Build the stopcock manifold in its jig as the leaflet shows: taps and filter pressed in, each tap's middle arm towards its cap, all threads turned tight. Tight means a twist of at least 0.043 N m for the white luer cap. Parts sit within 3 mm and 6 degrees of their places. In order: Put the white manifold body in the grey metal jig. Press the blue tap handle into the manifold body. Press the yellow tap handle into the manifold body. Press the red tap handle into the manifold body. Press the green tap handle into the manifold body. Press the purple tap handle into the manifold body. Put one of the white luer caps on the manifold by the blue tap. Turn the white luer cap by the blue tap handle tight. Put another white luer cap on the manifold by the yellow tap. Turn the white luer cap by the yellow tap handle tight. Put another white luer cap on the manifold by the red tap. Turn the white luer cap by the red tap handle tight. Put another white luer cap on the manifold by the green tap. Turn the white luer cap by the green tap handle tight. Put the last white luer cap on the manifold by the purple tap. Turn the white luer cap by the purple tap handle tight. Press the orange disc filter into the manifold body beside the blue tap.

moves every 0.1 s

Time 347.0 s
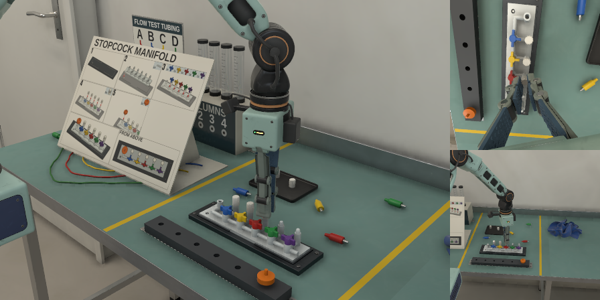C524 R513611450500600500548500588012e451480446

R499503500500552500500
R499503500500553500500
R500503500499552500500
R500503501499553500500
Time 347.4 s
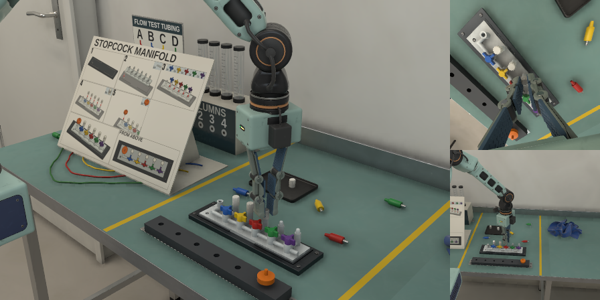C524 R513611450500600500596500529012e449482453

R500503501499552500500
R500503500500553500500
R500503500500552500500
R500503500499551500500
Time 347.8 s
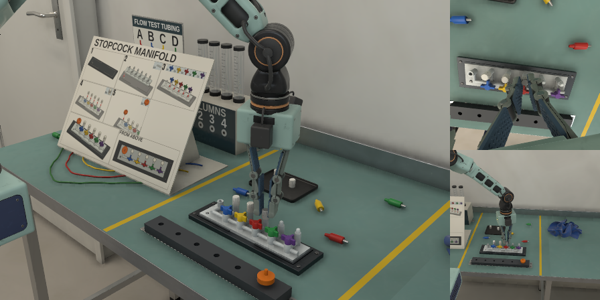C524 R513611450500600501590501456012e447485460

R500503500499548500500
R500503500499539499500
R500502500500524500500
R500502500500509500500
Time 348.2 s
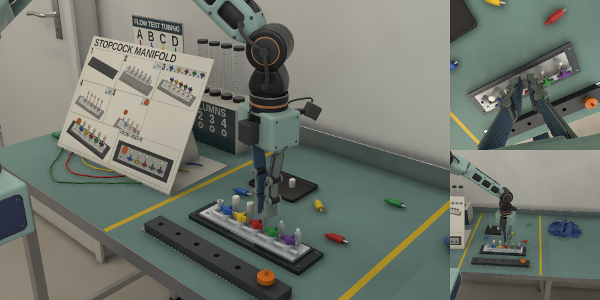C524 R513611450500600500554500416012e445488466

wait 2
R500501500
R500500500
R500499500
R501499500500501500510
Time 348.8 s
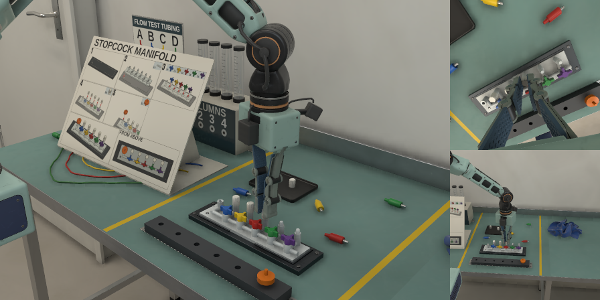C524 R513611450500600500553500415012e445488466

hold
R500500500
hold
hold
hold
